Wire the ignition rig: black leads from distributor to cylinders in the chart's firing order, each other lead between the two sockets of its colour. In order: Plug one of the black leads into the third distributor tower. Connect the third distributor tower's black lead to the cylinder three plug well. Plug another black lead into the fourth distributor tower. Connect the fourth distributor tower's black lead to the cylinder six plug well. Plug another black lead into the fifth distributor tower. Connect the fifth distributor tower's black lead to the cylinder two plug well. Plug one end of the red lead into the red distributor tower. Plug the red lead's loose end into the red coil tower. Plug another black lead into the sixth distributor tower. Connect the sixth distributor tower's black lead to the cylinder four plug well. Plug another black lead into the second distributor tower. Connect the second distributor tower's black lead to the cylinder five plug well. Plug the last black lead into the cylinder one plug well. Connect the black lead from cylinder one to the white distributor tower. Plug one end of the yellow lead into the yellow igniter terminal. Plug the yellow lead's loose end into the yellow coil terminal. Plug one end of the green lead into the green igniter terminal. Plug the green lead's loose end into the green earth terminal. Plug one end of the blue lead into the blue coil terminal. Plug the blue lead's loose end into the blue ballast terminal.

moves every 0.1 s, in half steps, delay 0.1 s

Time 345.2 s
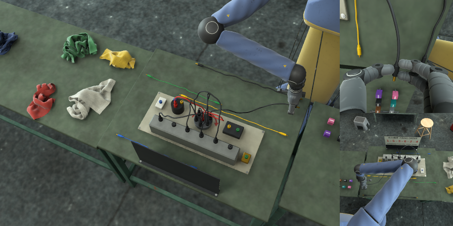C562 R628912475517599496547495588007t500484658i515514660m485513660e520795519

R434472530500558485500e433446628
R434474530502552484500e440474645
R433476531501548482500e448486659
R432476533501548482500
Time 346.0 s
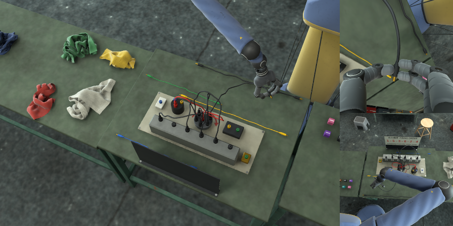C562 R596902488534592480591473531007t500484658i515514660m485513660e502779580

R418478537505544476500e504468648
R411478540508546473500
R401476544509548470500
R401476542511548469500
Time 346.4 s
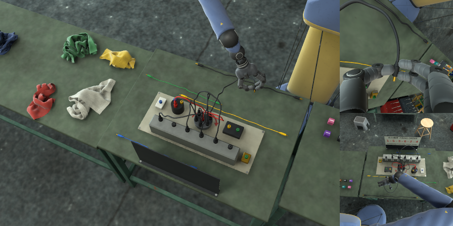C562 R576897497544585471588453496007t500484658i515514660m485513660e505775613

R411476536511542469500
R417480529510536472500
R408478528512538471500
R396474531516542465500
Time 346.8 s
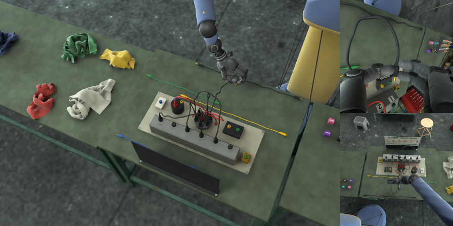C562 R555892504552577463569436466007t500484658i515514660m485513660e511774634

R389472530516542461500
R385474527516540461500
R384474519516536461500
R385472510516532461500
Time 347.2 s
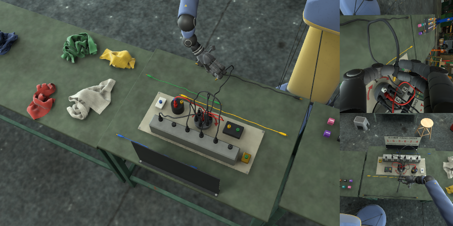C562 R529886510561564454533426441007t500484658i515514660m485513660e514773641

R384472499516530461500e483498466
R385474490517526463500e477498445
R388474476516524461500
R390476462517526458500
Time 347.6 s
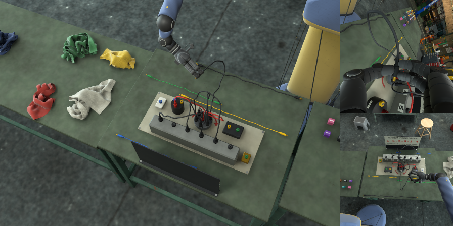C562 R503880507569550447496430429007t500484658i515514660m485513660e510773631

R400480443518522460500
R410484425518520460500
R424490408517518458500
R437496398516516461500
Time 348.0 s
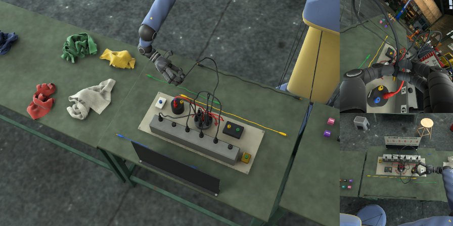C562 R481876492574534442464447423007t500484658i515514660m485513660e504780608

R448506392516514461500e494582363
R454518391516514461500e505594359
R468528403514510466500e517600365
R482538416512508471500e526602378
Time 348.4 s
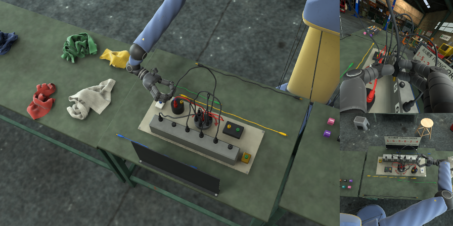C562 R469879470577520439446470421007t500484658i515514660m485513660e504797580

R490542426511508474500e538606380
R503546431510506476500e548606373
R519548433507506480500e558604369
R526548439506506482500e566600374
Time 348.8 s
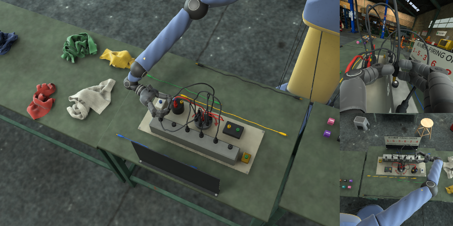C562 R468889455578510438439486422007t500484658i515514660m485513660e512815557

R529540451505504485500e569588386
R527526471502502490500e559568408
R521508487e537542443
Re523524466
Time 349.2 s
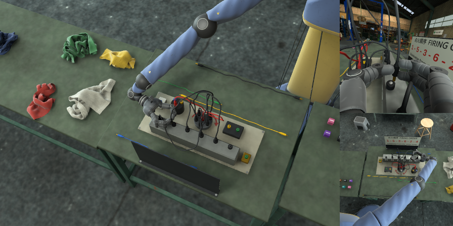C562 R470896448577506437437493422007t500484658i515514660m485513660e520826544

hold
hold
hold
hold
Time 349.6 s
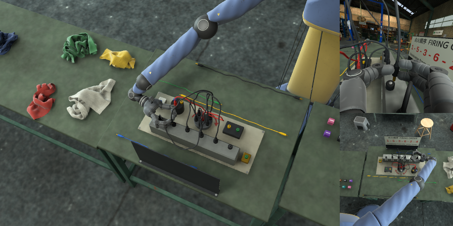C562 R470896447577506437437492422007t500484658i515514660m485513660e520826543

R512492503
R514492503 B500499500
R519490503 B500497500
R523490499 B501494500
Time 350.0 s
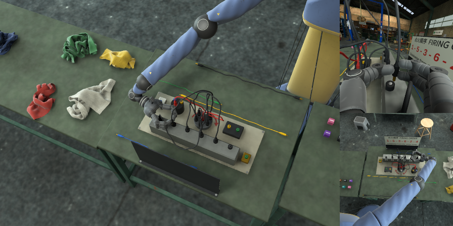C562 R471896447577506437437493422007t500484658i515514660m485513660e518825546

R523492499 B501491500
R527496493 B501488500
R527496493 B501487500
R531496491 B501486500
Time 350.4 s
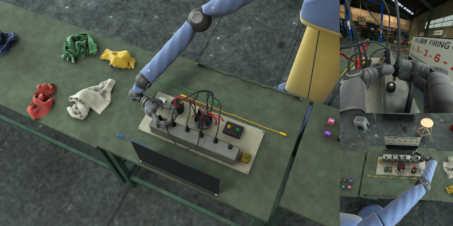C562 R472896447577505437437492422007t500484658i515514660m485513660e511822555

R531494491 B501486500
R527494493 B502488500
R524494494 B501490500
R519494494 B501491500
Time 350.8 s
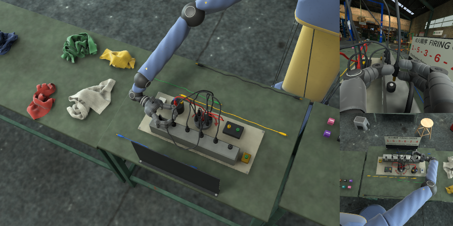C562 R472896447577506437437492423007t500484658i515514660m485513660e504821562

R516494497 B501494500
hold
hold
hold
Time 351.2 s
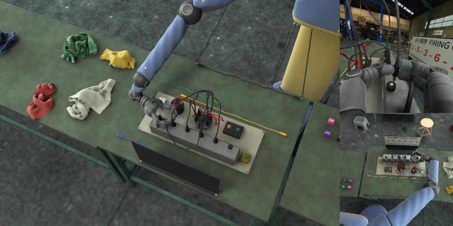C562 R472895448577506437437492422007t500484658i515514660m485513660e502820564

R506496504
R503500507498500501500
R501502508
R503502507498500501500
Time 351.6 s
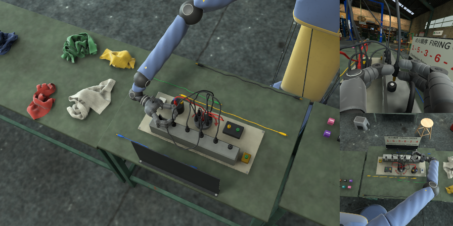C562 R472896448577506437437492422007t500484658i515514660m485513660e503821564

R504502509496500502500
R504502509
R505500507498500501500
R507500501
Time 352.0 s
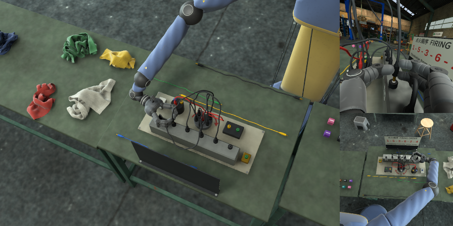C562 R472897450577505437438490423007t500484658i515514660m485513660e503822564

R506500499
R508500499
R508500499
R508500499
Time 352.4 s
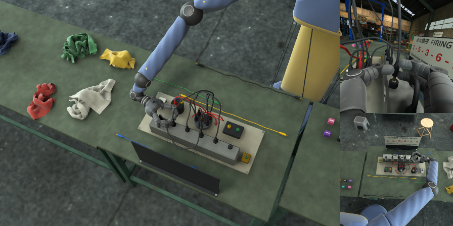C562 R472898449577505437438489423007t500484658i515514660m485513660e503823564

R507500497
R507500497
R508500499
R508500499
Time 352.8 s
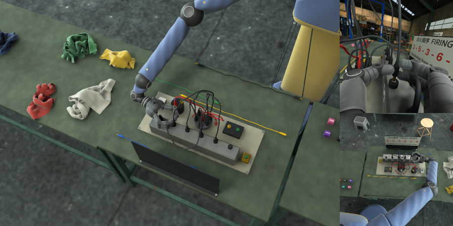C562 R473899448577505437438489423007t500484658i515514660m485513660e504823563

R503494503
hold
hold
hold
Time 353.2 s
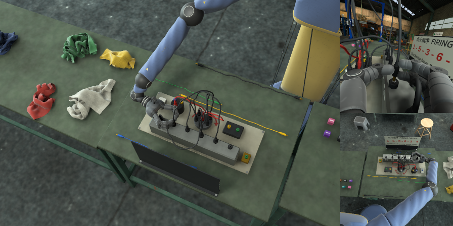C562 R473899448577505437438489423007t500484658i515514660m485513660e504823563

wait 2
R503498503
R502498504
R502500504
R502502504
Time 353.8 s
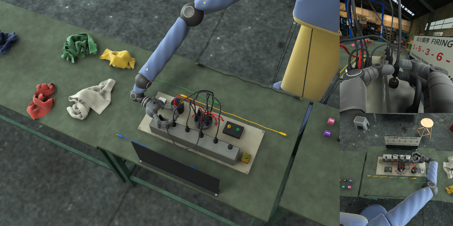C562 R472899449577505437438489423007t500484658i515514660m485513660e504823563

R503504503
R505504502
R505506502
R505508502
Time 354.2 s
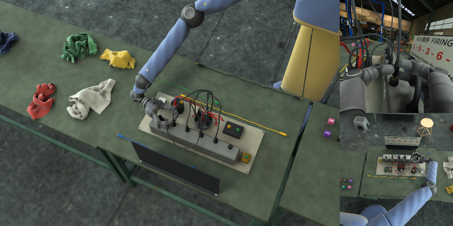C562 R472900449577505437438489423007t500484658i515513660m485513660e505824561

R505508502
hold
hold
R505498502t500509496i500492497m500492496
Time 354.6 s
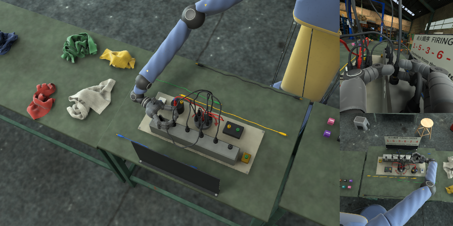C562 R472901449577505437438489423007t500484658i515513660m485513660e505825561

R505496502t500506497i500495498m500495497
R504494500503500503500t500501499i500500499m500500499
R504492500504500505500t500498500i500503500m500503500
R505488502505500507500t500497500i500504500m500504500
